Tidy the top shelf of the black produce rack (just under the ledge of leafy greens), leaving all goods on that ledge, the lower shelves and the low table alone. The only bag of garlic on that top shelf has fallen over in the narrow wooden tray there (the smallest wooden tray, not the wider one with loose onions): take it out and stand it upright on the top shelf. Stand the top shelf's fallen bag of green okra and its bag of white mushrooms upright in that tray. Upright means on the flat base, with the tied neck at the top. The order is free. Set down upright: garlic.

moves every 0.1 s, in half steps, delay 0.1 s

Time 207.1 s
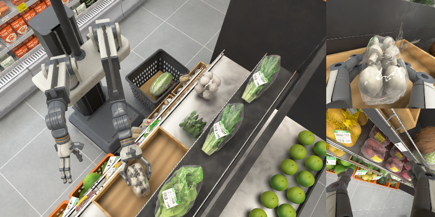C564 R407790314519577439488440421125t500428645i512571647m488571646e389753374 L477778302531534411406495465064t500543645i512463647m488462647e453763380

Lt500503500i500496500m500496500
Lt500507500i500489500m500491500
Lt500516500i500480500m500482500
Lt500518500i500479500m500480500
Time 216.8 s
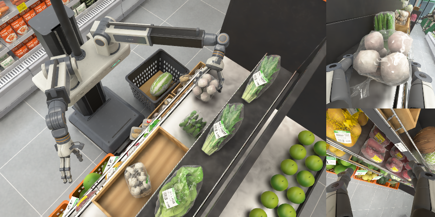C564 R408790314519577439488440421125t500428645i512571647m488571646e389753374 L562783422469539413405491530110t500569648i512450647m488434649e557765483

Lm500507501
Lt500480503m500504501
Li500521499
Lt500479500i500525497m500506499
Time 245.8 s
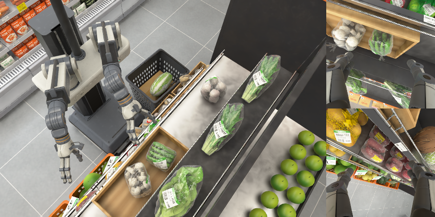C564 R407790314519577439488440421125t500428645i512571647m488571646e389753374 L483758349549566443555527579123t500570645i512431646m488430646e448731405

hold
hold
hold
hold
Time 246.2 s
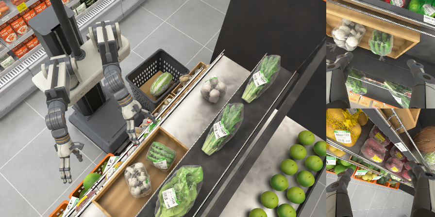C564 R407790314519577439488440421125t500428645i512571647m488571646e389753374 L483758349549566443555527579123t500570645i512431646m488430646e448731405

done
